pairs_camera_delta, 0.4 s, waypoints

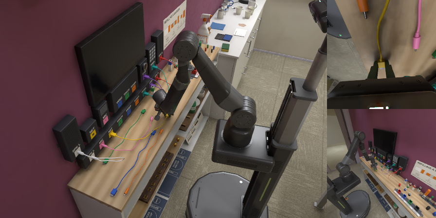R 25 34 1595, 16 41 90, -93 -26 28, 19. Base. Camera 1113, 0 -74 -67

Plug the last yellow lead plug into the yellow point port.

position x=-27 y=-80 z=-119 rotation rx=-0.2 ry=-12.5 rz=-11.0 grip=-19 | base forward=+0 left=+0 turn_left=+0.0
